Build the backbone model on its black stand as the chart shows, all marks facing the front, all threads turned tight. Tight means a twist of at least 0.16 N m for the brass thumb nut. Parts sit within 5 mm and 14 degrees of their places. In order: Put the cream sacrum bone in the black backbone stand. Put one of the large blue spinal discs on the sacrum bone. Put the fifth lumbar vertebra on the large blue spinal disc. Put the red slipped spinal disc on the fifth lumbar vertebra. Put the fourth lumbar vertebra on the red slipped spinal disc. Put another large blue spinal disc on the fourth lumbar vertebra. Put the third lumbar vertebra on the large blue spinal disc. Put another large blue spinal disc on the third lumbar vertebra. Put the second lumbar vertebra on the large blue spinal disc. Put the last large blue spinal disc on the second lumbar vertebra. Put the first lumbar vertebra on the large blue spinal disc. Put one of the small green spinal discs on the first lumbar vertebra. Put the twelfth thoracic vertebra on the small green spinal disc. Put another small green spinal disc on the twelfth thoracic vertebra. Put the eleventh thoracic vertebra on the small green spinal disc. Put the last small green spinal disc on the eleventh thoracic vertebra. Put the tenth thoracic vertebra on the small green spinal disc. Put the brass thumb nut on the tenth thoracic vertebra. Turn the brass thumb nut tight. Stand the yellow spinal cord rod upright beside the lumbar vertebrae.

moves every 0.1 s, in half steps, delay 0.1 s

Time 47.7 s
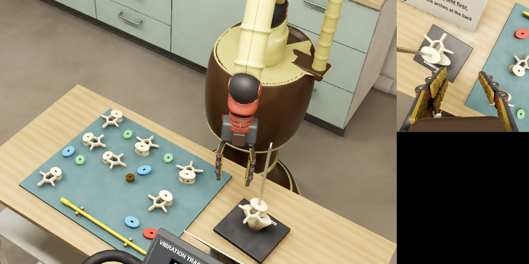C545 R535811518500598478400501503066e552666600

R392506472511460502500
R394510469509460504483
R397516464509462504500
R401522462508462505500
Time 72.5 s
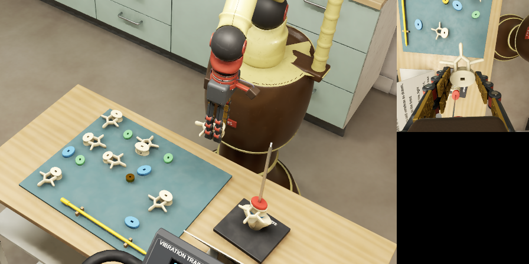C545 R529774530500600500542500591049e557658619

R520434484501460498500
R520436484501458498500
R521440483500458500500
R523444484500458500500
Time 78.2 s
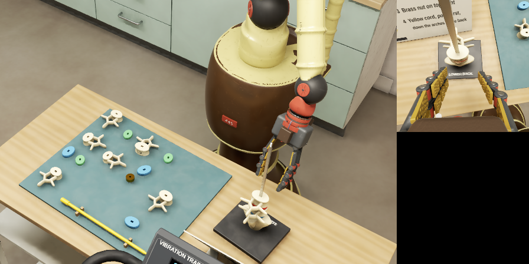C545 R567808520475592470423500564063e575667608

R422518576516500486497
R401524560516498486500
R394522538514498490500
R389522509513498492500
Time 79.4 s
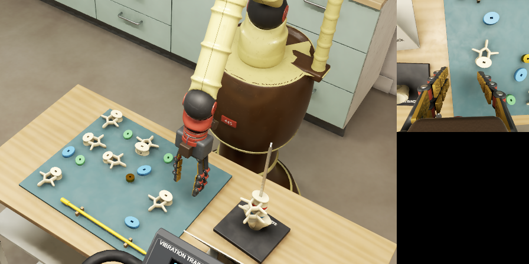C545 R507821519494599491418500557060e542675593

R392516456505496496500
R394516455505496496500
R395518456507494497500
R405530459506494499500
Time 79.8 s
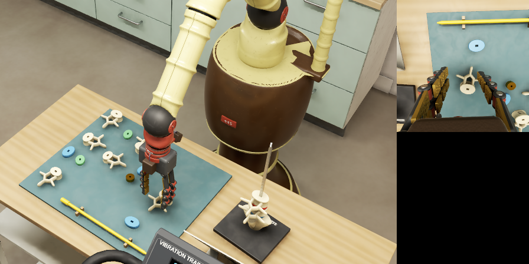C545 R482825508498600496416501554060e525690582

R419540467506494499500
R448540481504496498500
R477532492
R496516499499498502500
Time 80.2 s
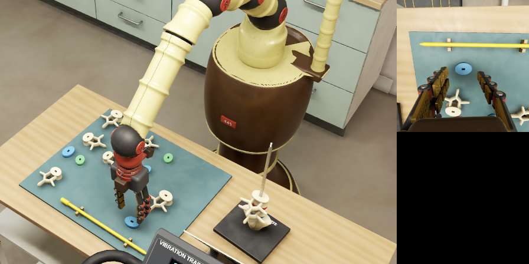C545 R470833503501600500414501551060e518702576

hold
hold
R501498503
hold
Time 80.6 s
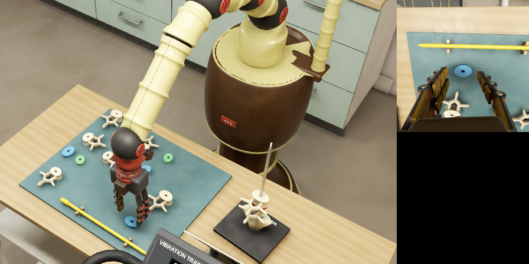C545 R470834503500600500414500550060e517703575

hold
R501508506
R501520506
R500536507
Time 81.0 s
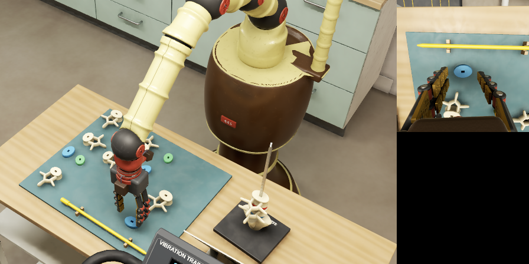C545 R470835503500600500414500550060e517704575

R499542504
R499536504
R501522503
R499508502
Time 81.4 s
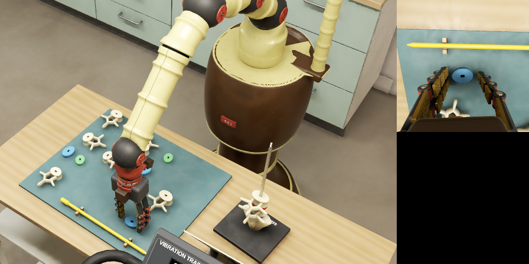C545 R470844503500600500414500550060e515708573

hold
hold
R501496503500500500481
hold
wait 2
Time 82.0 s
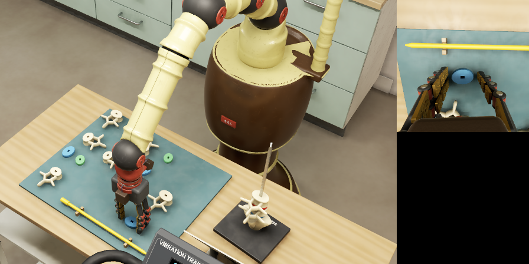C545 R470845503500600500414500550060e515709572

hold
hold
hold
hold
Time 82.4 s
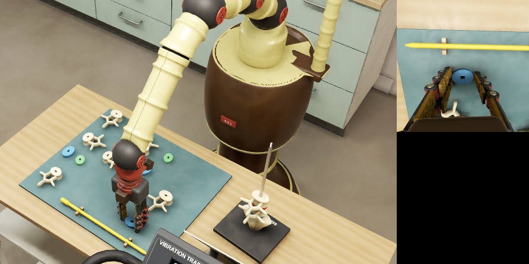C545 R470845503500600500414500550045e515709572

R501494503500500500495
R501486503
R499474502
R499454502
R499442504
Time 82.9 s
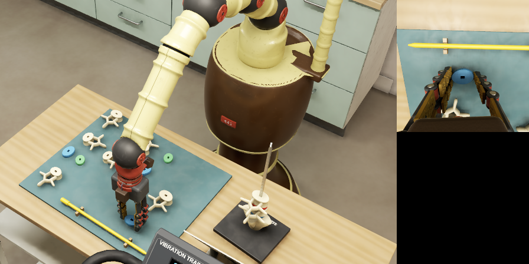C545 R470842503500600500414500550045e516708573

R499446504
R499462504
R499482502
hold
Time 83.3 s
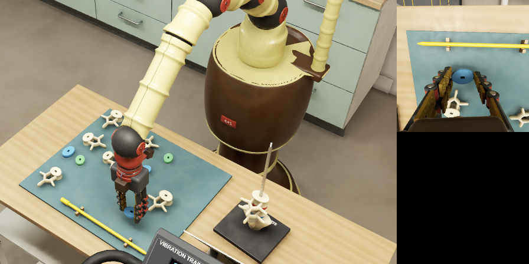C545 R470833504500600500414500550045e517703576

hold
hold
hold
R508484503
R519470503500502500500
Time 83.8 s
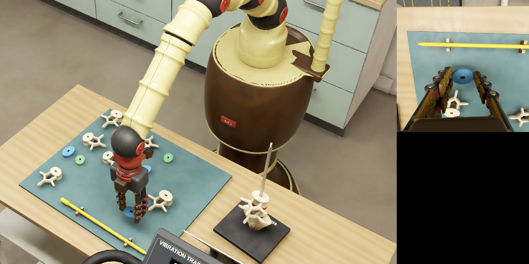C545 R470833503500600500414500550045e517702576

R537442502
R551422502500504500500
R561404502
R566402505501504498500
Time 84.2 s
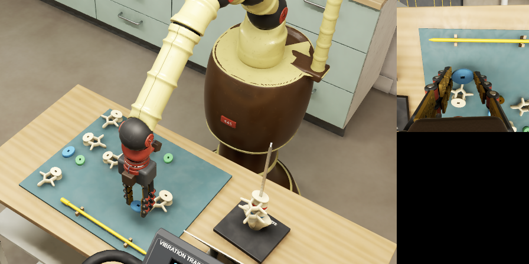C545 R477823503499600500414500552045e523695579

R567400503501504498500
R567400503501504498500
R567398503501504498500
R567400503501504498500
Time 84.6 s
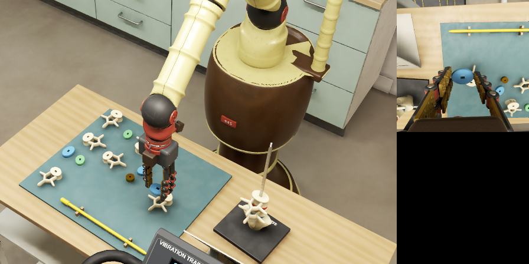C545 R491804504499600500416499554045e533682586

R567398503501504498500
R567400503501504498500
R565398502501504498500
R567400503501504498500
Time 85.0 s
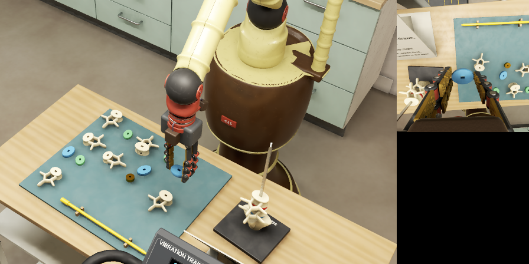C545 R506781504499600500418500557045e545671595

R568398501501504498500
R568398501501504498500
R573402502501504498500
R579410504501504498500
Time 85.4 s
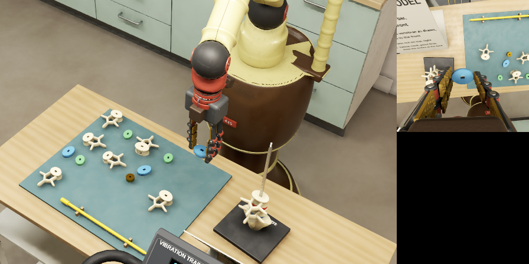C545 R518764504499600500419500559045e550666600

R590424504500506500500
R600440503
R609462504501504498500
R610480503501504498500
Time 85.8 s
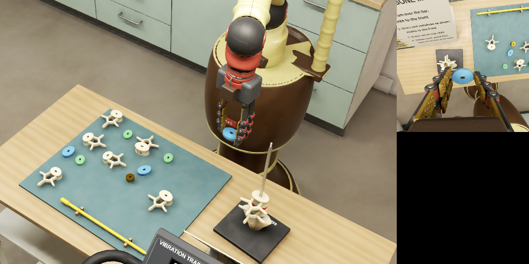C545 R536749504499600500421499561045e558662606

R598498504501504498500
R576510504
R544520505499502497500
R518528505
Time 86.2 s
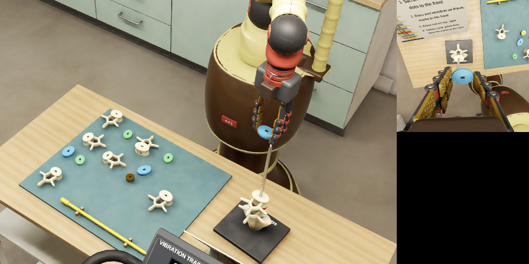C545 R558749504499600501422499563045e565661607

R505528503
R501526503
R501520503
R499516504
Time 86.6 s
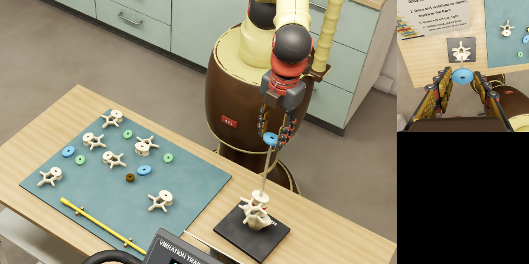C545 R559754504500600501423500564045e565661606

R499508504
hold
hold
R501496503
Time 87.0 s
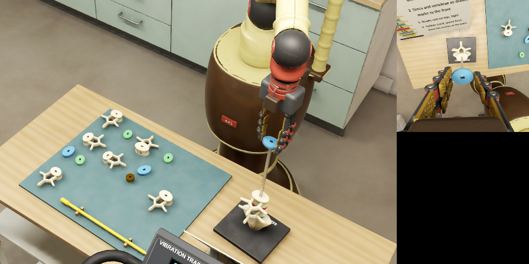C545 R559757504500600500423500564045e565661606

hold
R501504503
R501516503
R501534506495500504500
R501550506486500510500
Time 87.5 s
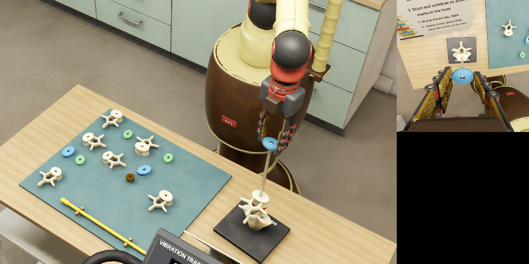C545 R559759504500600500423500564045e565662605

R503564507477500516500
R502572508471500522500
R502578508469500525500
R503578507470500524500
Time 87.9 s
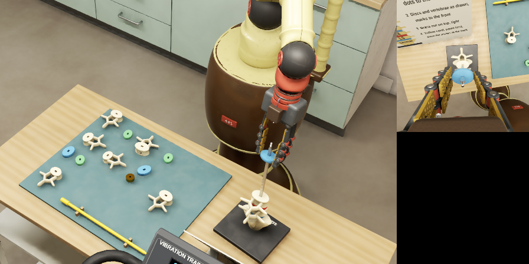C545 R560771505490599488423500564045e568661610

R503580507476498518500
R503578507482498512500
R501584506
R501590506
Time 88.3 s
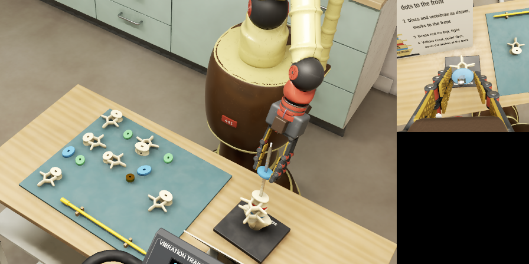C545 R560788505477593472423500564045e571662610

R499582504499500502500
R499562504
R501538503
R499524504
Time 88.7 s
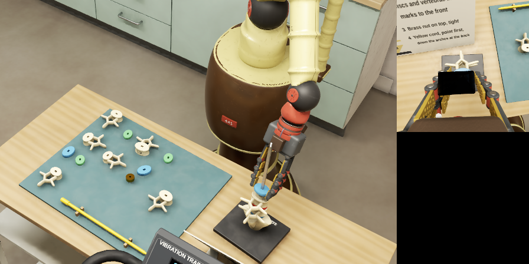C545 R560805505475592471423500564045e572668602

R499514504498500499514
R499504504
hold
hold
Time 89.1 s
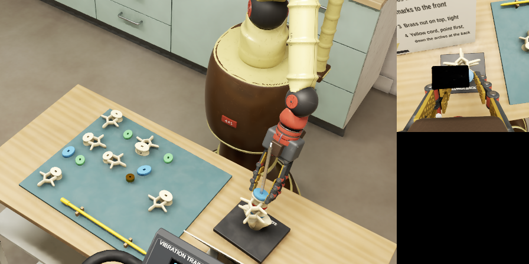C545 R560809506476592470423500564047e572670600

hold
hold
hold
hold
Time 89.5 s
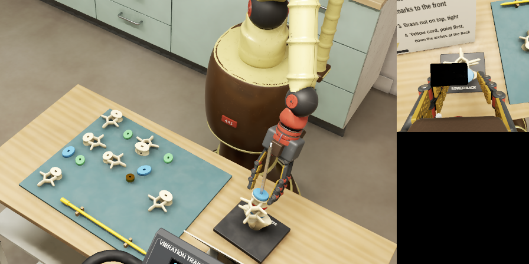C545 R560809506476592470423500564059e572670600

R508492513
R519484526
R533472548
R540466567503500499500
R521474581505500496500
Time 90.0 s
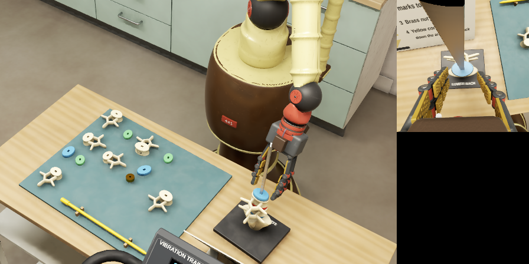C545 R564806510476592470423500564059e573667604

R492490586509500494500
R452510585511502490500
R428520582514508490504
R415524576514520490500
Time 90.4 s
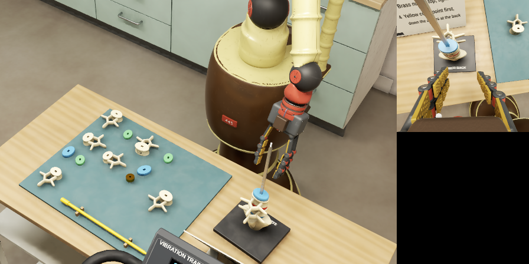C545 R561805528480595475423500564059e570662617

R418520568511532490500
R428516556508538491500
R437514545506540494500
R444512535505542496500
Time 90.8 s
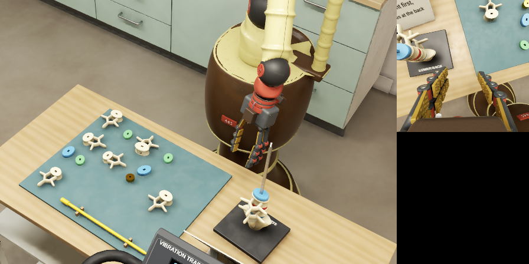C545 R547809539482597484436501577063e565661618

R449510531504542498500
R452508526502542497500
R456508524501542498500
R457506522501542498500
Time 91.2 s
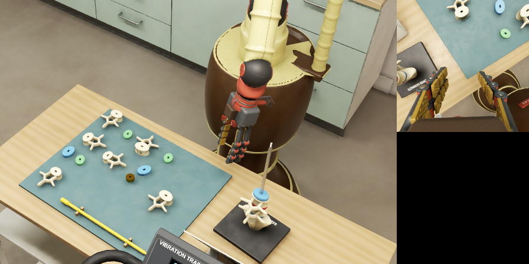C545 R537812545482598492461500592063e561662616

R460506522501540498500
R460506522501540498500
R460506522501540498500
R460506522499540497500
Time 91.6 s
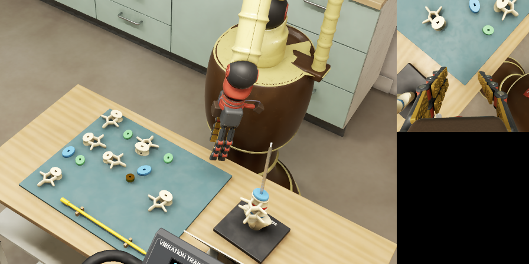C545 R528814549483599498489500599063e557664614

R460508522499542497500
R460508522499542497500
R460506522501540498500
R460506522499540497500
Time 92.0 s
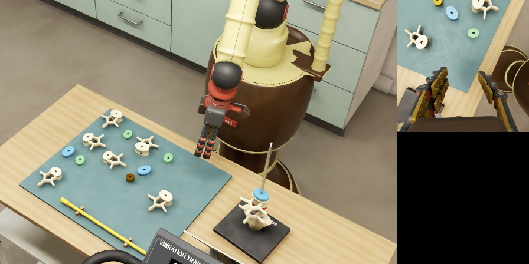C545 R519816553486599503522500598063e551666612

R458506520498540499500
R460506522498540499500
R460506522498540499500
R461508520498542499500
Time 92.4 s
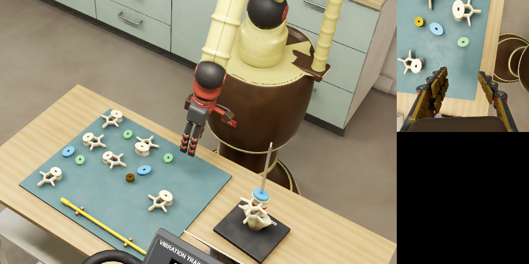C545 R512818557489599506545500589063e548667612

R459508519498542499500
R458506520498540499500
R460506522498540499500
R460506522497540498500
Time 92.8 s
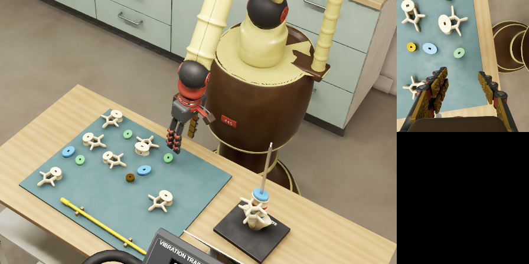C545 R502820561493599507571500570063e541669611

R460506522497540498500
R460506522497540501500
R461508520497540501500
R461508520497542501500
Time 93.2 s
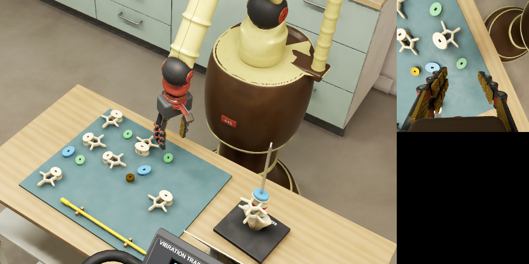C545 R494822565496600507588500547063e535671612

R461508520497542501500
R458506520497540501500
R459506519496540499500
R461508520496540499500
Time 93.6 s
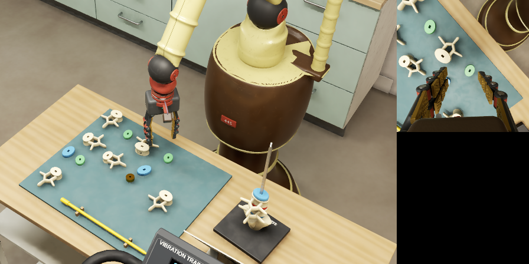C545 R487824568499600506597500523063e531672612

R463510521497540501500
R465510518497540501500
R466512516497540501500
R471516515498542503500
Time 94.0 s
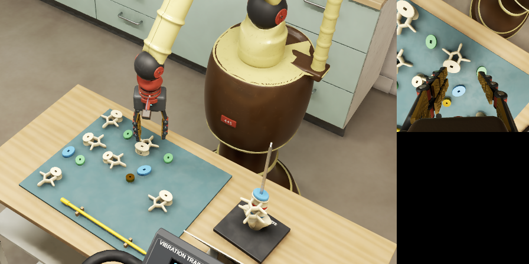C545 R479826571501600503600499494063e525674614

R477520514498542503500
R483522508496538502500
R488524507496534502500
R494520506499526502500
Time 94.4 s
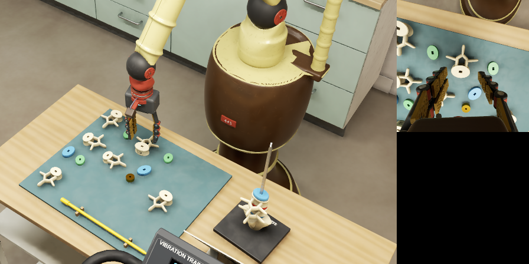C545 R474830574501600501594500466063e521677614

R498514503499518502500
hold
hold
hold
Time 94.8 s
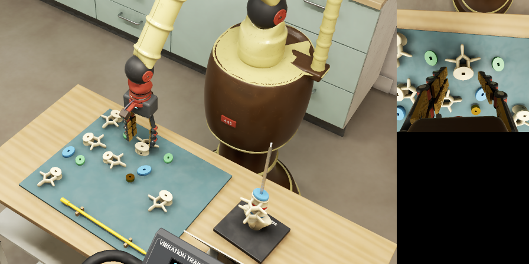C545 R473834574500600500588500453063e519679613

hold
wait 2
R503498499
hold
hold
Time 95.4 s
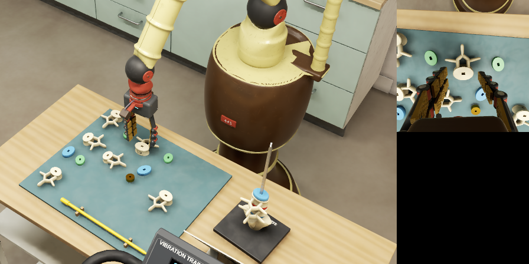C545 R473834574500600500589500454063e519679613

hold
R501508498
R501518498
R501532498
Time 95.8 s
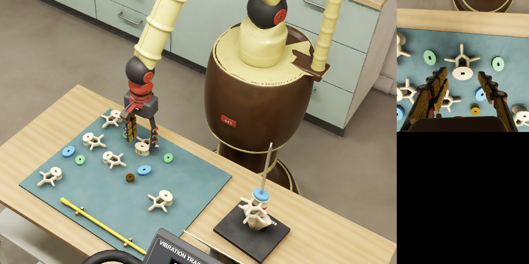C545 R473836574500600500589500454063e518680612

R499538497
R501534498
R502522501
hold
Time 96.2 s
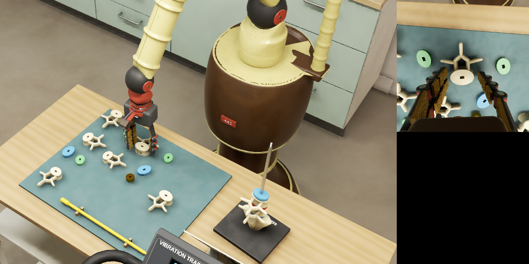C545 R473843573500600500589500454063e515684609

hold
hold
R502498501500500500480
hold
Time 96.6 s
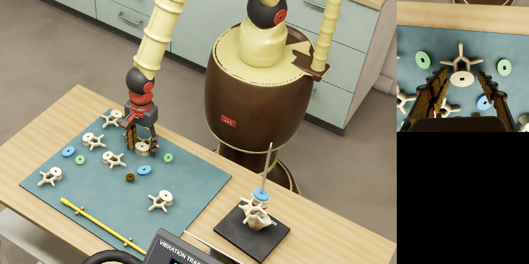C545 R473843573500600500589500454063e514685609

hold
hold
hold
hold
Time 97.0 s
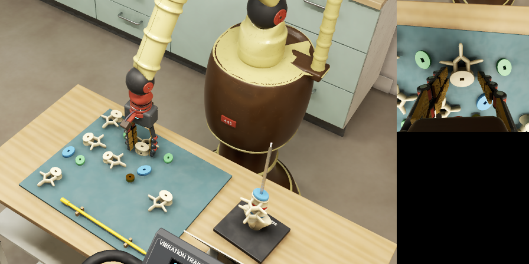C545 R473844573500600500589500454055e514685609

hold
hold
R500496500
R500486500500500500495
R502474501
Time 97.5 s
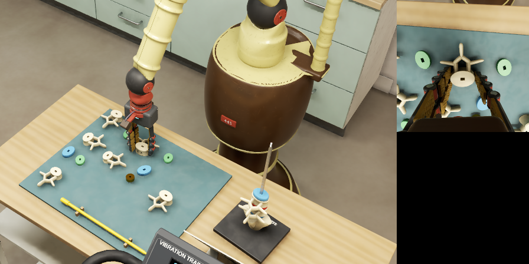C545 R473844573500600500589500454047e514685609

R501454503
R501442503
R502446501
R502462501
